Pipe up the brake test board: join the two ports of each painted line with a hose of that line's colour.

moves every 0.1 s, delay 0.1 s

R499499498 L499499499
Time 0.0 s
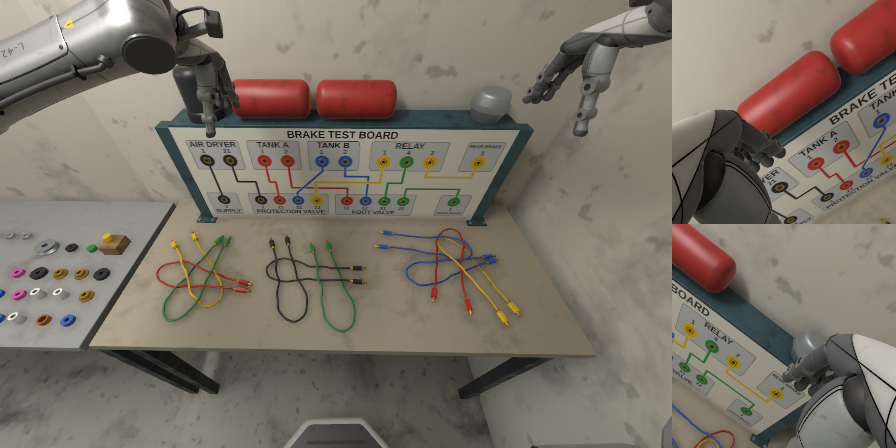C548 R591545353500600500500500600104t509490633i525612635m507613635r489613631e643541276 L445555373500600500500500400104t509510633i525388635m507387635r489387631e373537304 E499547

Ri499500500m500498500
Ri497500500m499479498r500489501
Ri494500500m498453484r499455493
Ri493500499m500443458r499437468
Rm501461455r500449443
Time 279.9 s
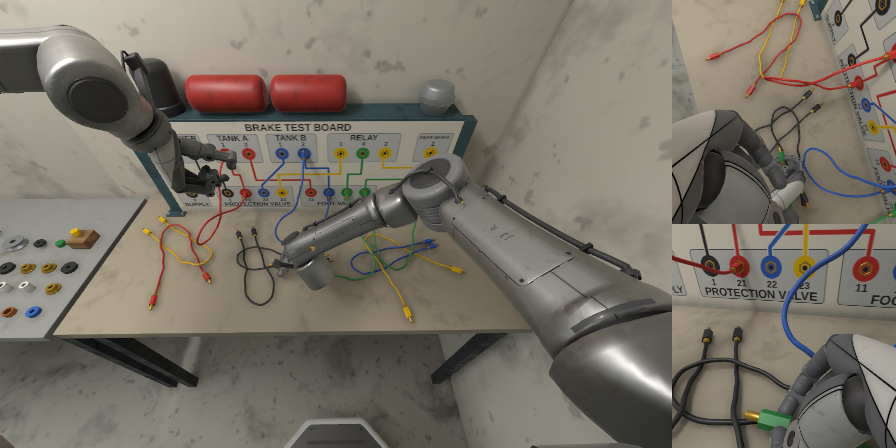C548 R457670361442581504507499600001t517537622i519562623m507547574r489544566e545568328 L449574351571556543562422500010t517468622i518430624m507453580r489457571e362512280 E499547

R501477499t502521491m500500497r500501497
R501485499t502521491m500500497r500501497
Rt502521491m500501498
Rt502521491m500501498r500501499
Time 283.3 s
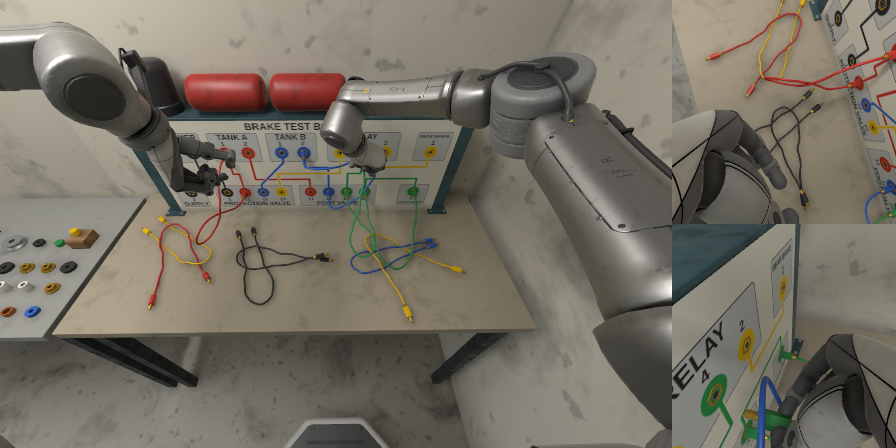C548 R522611409483584551598520500001t518537622i519562623m507548568r489546560e565535330 L449573351571556543562422500010t517468622i518430624m507453580r489457571e362512279 E499547

R502498508t502521491
Rt502521491
Rt502521491
Rt502521491
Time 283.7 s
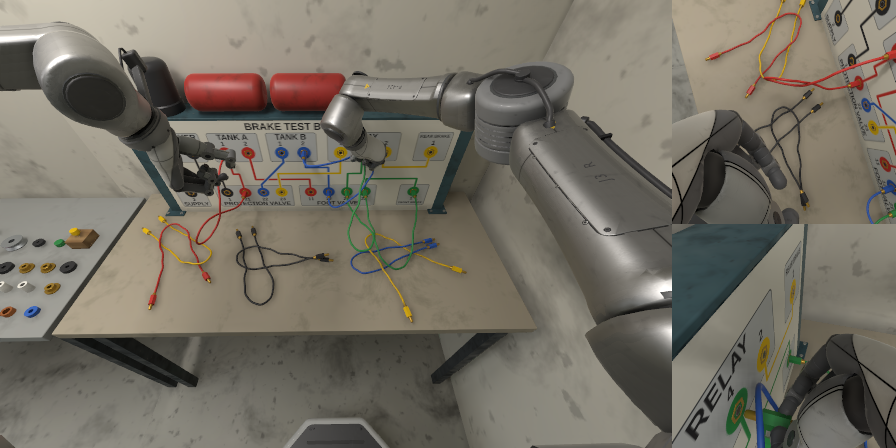C548 R523611415484584552598520498001t518537622i519562623m507548568r489546560e562537331 L449573351571556543562422500010t517468622i518430624m507453580r489457571e362512279 E499547

Rt502521491
Rt502521491
Rt502521491
Rt502521491
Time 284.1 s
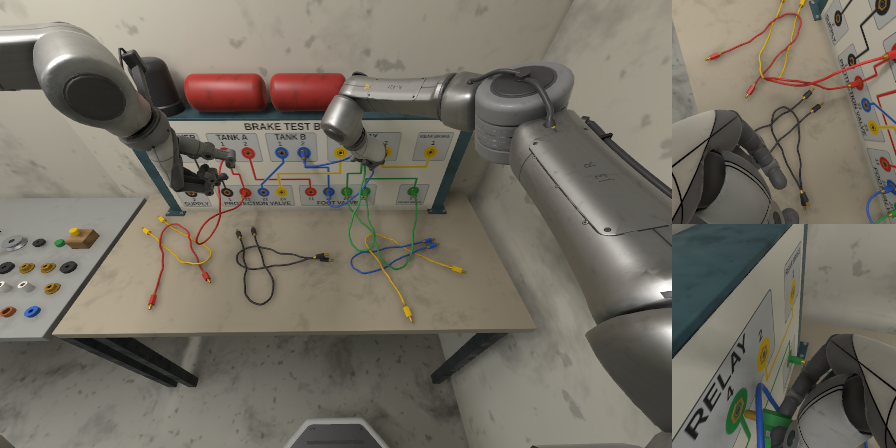C548 R523611415484584552598520498001t518537622i519562623m507548568r489546560e562537331 L449573351571556543562422500010t517468622i518430624m507453580r489457571e362512279 E499547

R502499499t502521491
R502499501t502521491
R502499503t502521491
R501499503t502521491
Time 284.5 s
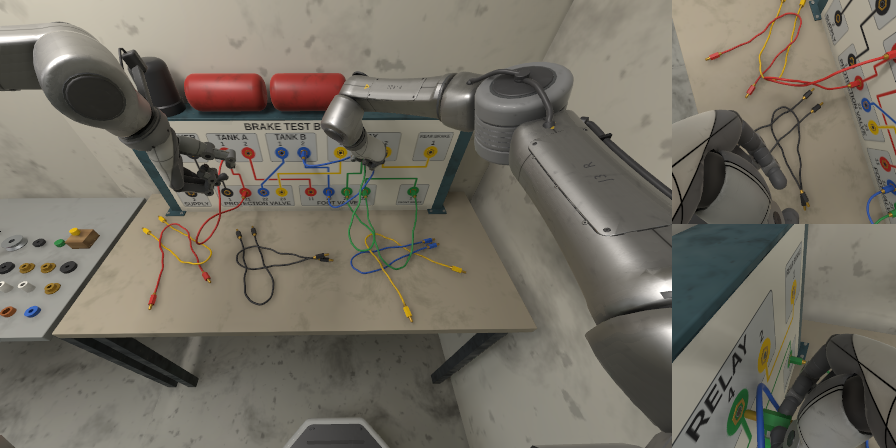C548 R523611416484584552598520498001t518537622i519562623m507548568r489546560e562538331 L449573351571556543562422500010t517468622i518430624m507453580r489457571e362512279 E499547

R501499503t502521491
R501499502t502521491
R501499502t502521491
R501499503t502521491
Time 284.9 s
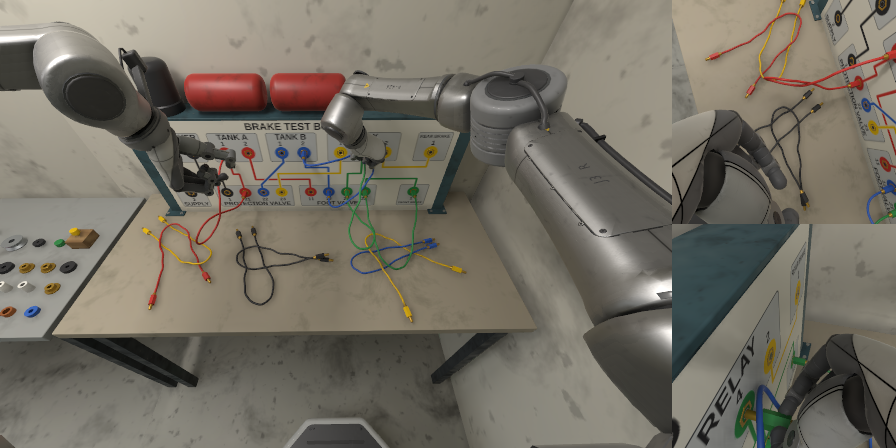C548 R523611417484584552598520498001t518537622i519562623m507548568r489546560e561538331 L449573351571556543562422500010t517468622i518430624m507453580r489457571e362512279 E499547

R501499503t502521491
R501498502t502521491
Rt502521491
Rt502521491
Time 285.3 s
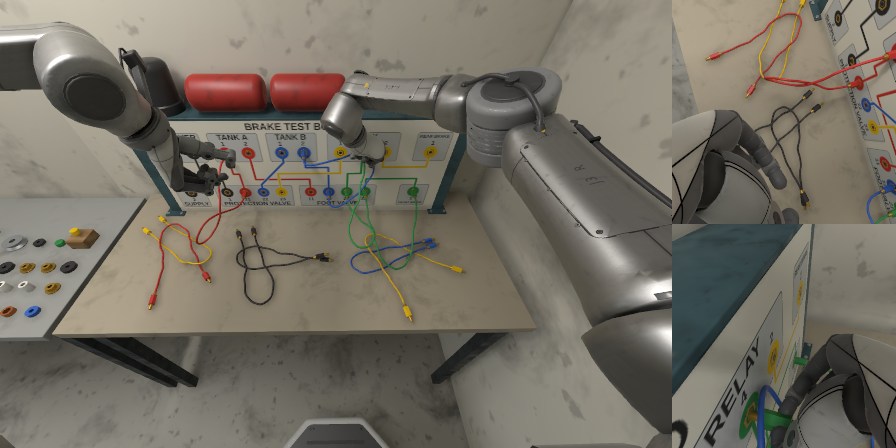C548 R523611418484584552598520498001t518537622i519562623m507548568r489546560e560539331 L449573351571556543562422500010t517468622i518430624m507453580r489457571e362512280 E499547

Rt502521491
Rt502521491
R502499493t502521491
R502499481t502521491
R502499472496497500500t502521491
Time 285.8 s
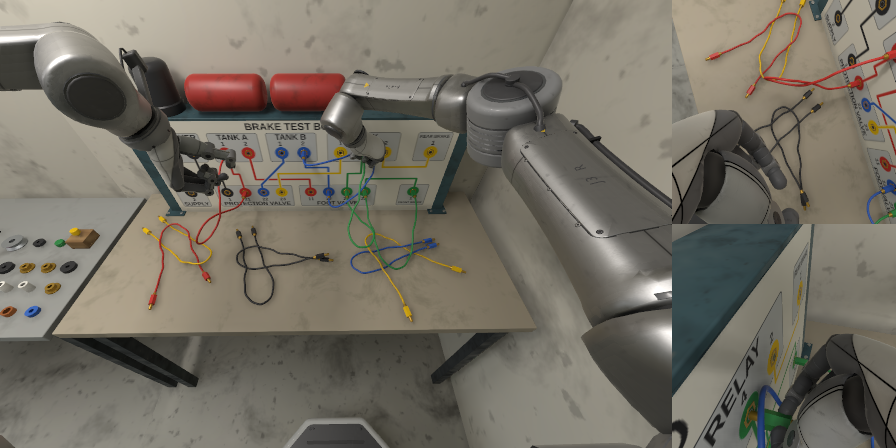C548 R523611416484584552598520498001t518537622i519562623m507548568r489546560e562537331 L449573351571556543562422500010t517468622i518430624m507453580r489457571e362512280 E499547

R502498469489492499500t502521491
R503497470484489498500t502521491
R502497471482489498500t502521491
R501497474482489497500t502521491
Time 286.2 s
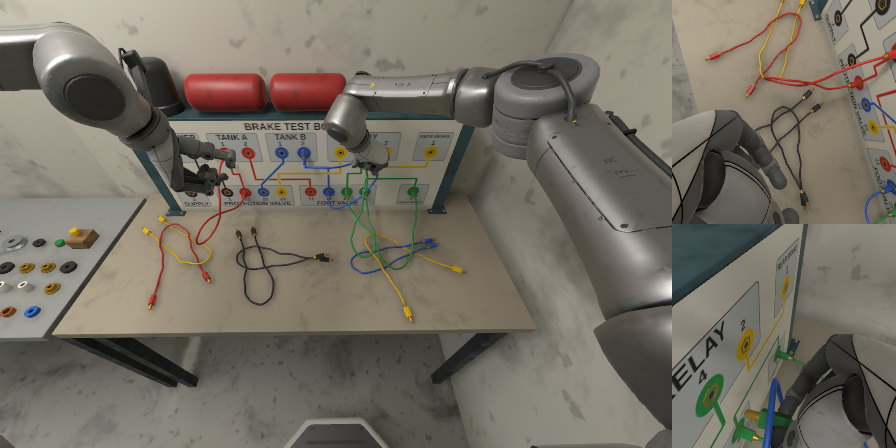C548 R523611406481590540598519505001t518537622i519562623m507548568r489546560e568534330 L449573351571556543562422500010t517468622i518430624m507453580r489457571e362512279 E499547

R501498478481490497500t502521491
R501498482481491496500t502521491
R500499485481493495500t502521491
R500499486481493494500t502521491
